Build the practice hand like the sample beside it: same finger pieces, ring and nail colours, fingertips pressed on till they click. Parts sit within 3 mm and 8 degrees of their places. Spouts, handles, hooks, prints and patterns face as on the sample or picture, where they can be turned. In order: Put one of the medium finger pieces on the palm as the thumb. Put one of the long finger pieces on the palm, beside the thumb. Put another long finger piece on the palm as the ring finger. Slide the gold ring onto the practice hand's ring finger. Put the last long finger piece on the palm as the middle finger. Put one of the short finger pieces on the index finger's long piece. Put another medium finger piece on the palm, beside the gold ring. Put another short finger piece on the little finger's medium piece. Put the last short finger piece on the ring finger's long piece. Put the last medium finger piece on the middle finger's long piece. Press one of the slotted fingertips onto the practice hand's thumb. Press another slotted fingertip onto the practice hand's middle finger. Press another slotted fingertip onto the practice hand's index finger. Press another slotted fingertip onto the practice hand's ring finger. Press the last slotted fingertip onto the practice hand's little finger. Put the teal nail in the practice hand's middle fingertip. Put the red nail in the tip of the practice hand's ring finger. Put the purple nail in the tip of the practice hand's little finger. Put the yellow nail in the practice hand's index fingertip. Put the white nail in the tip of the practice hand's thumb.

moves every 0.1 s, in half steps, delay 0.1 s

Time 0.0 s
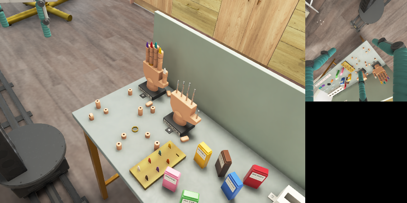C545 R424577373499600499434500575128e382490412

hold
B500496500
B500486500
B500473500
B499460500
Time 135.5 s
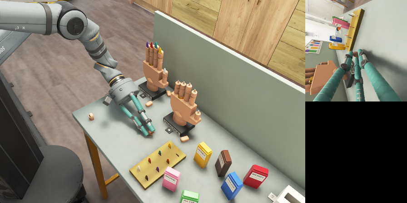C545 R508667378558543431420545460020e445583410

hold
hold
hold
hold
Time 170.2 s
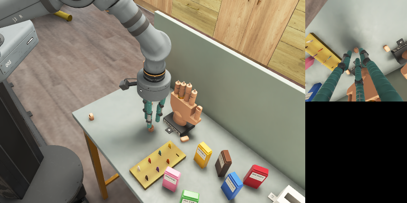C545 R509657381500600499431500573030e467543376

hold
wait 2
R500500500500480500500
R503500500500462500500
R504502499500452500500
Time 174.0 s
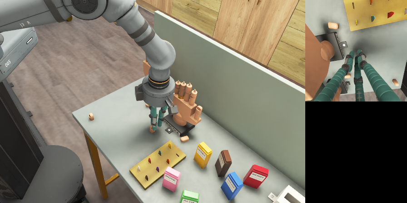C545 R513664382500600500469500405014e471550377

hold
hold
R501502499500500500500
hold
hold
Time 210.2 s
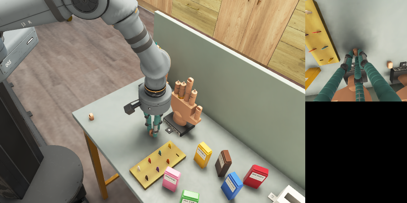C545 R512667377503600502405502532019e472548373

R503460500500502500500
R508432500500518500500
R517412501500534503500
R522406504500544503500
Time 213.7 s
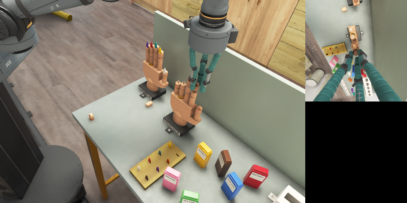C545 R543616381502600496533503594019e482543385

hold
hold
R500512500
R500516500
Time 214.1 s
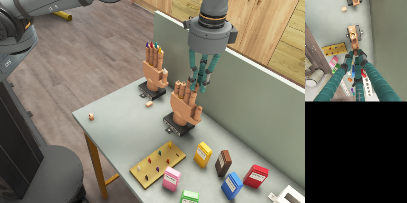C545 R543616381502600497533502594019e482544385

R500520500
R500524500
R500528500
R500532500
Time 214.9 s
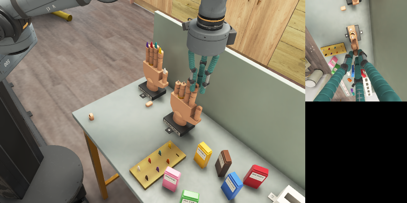C545 R543617381504600497533502594019e482544384

hold
hold
hold
R500532500
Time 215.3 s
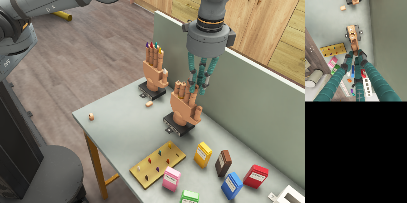C545 R543618381504600497533501594019e482544384

R500526500
R500518500
R500510500
R500502500
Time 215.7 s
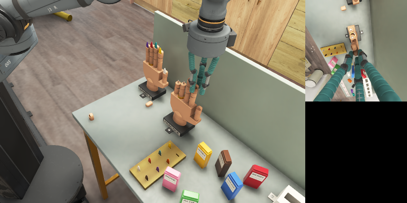C545 R543618381503600497533502594019e482544384

R500496500
hold
hold
hold
R500498500500500500510
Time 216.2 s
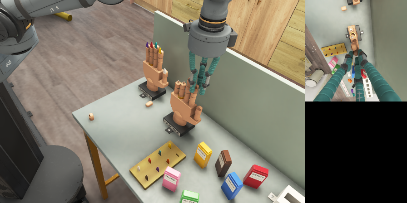C545 R543618381502600496533503594019e483544385

R500498500500500500506
hold
R499502501
hold
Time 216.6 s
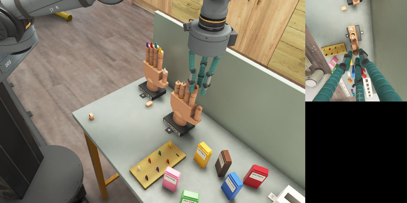C545 R543618381502600496533503594025e483544385

hold
hold
R500484500
R500468500
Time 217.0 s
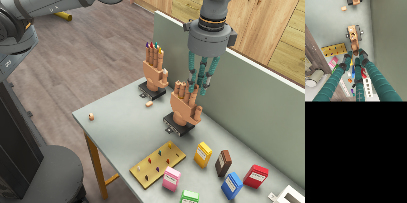C545 R543618381502600497533503594025e483544385

R497458497
R489458491500498500500
R471470475501492499500
R451486461501486499506
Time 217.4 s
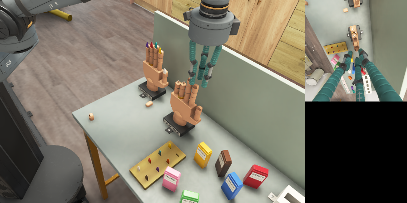C545 R542609380502600497532502595025e482541385

R440506468504482499500
R439528493504480499500
R444552525504478499500
R448566547504476499500
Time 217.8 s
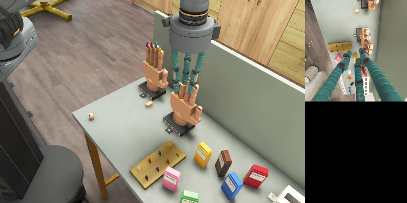C545 R529612375505600499518500598031e470527377

R454572556503476497500e477496510
R459572559503478497500e487508515
R462570562504480499500
R465570565504480499500
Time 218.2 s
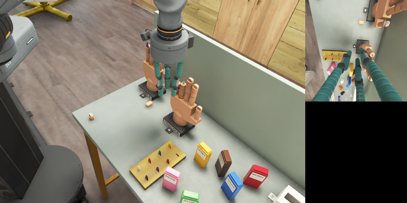C545 R520628388506600503500497600031e464526379

R465572565503480497500
R465570565503480497500
R466566558503482497500
R472560550503484497500
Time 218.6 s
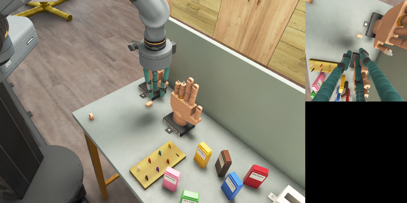C545 R512644402507600506485496599031e464529386

R479548539503488497500
R483538529503490497500
R486534521501492499500
R489532518501494499500
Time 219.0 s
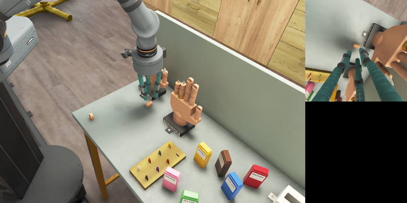C545 R507654410508599508476495597031e466535392

R494530511
R498524504
R501512499500500500500
hold
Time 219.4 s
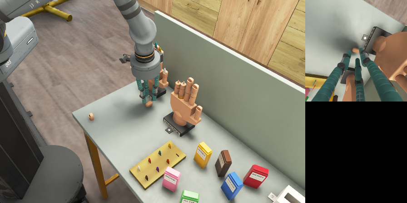C545 R506660412509599508474494596031e467539394

hold
hold
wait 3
R500512500500502500500
R500524503500504500500
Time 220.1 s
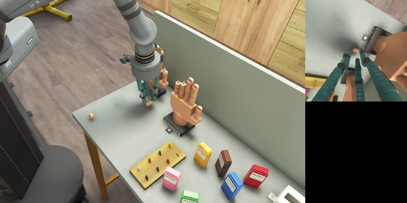C545 R506660412509599508474494596031e467539394

R500530503
R501532501
R500528500
R500520500
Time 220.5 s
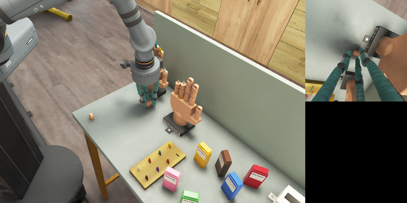C545 R506667412509599508476494597031e469543395

R500510500
hold
hold
R500498500500500500483
hold
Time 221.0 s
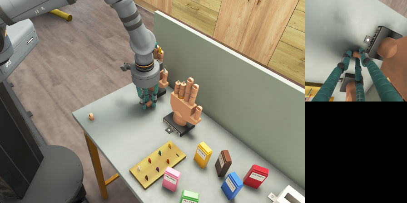C545 R506669412509599508476494597031e470546395

R500500500
hold
hold
hold
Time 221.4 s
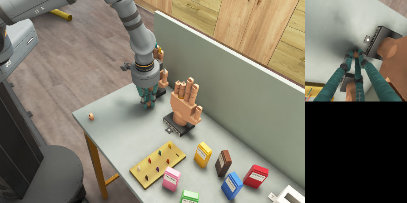C545 R506669412509599508476494597021e470546395

R500500500500500500492
hold
hold
R500486500
R501474499499498499500
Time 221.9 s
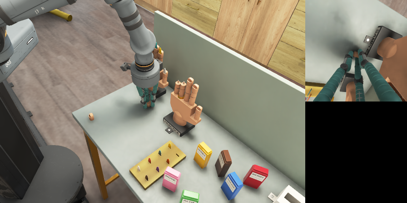C545 R506669412509599508476494597020e470546395

R499474490489486494500
R499482482478474488500e481478520
R499490479470464485500e468490524
R498494474464460484500
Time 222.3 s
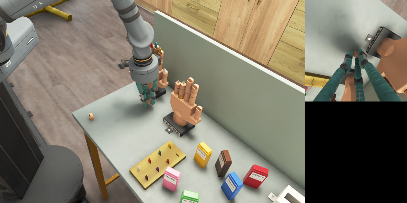C545 R506664410513599502466503594020e467541397

R500496473462460486500
R501498472461460487500
R503498473459460488500
R501498475458460490500
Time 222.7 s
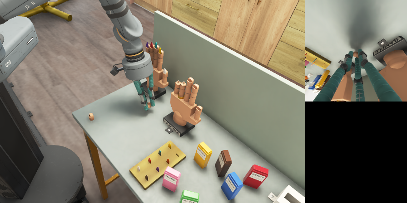C545 R506663404526595481441531575020e460543402

R500498473458462493500
R500500473455464495500
R500500473455466498500
R498500474453466499500
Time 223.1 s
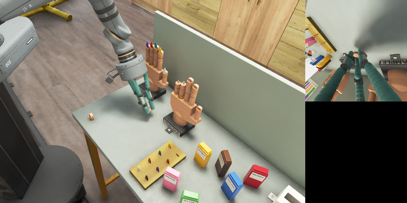C545 R506662399539584462426553542020e455549409

R498500474450468502500
R498500474450470502500
R498502474450472505500
R497504473450474508500
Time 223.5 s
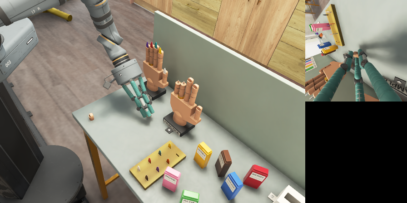C545 R506662393549568446420560502020e454557418

R497506473449478509500
R497508476452480506500
R498512486466486504500
R499514493481494503500
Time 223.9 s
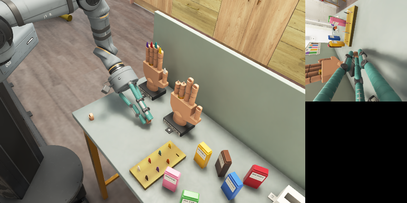C545 R506663388557548433419549467020e455570428

R499512496
hold
hold
hold
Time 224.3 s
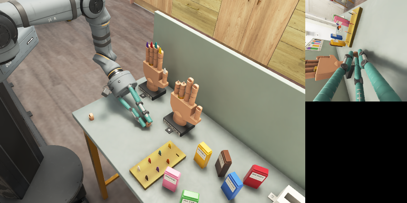C545 R506666387558544431420545461020e456576430

hold
R500504500
R500506500
R500506500
